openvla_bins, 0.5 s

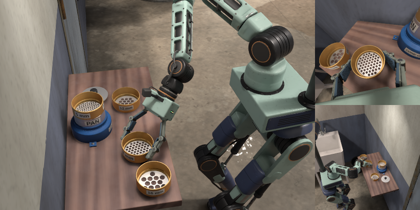R -65 132 1152, -50 86 5, -73 -45 51, 104. Camera 1748, 0 -75 -67

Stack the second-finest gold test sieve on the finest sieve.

125 117 121 128 129 129 174
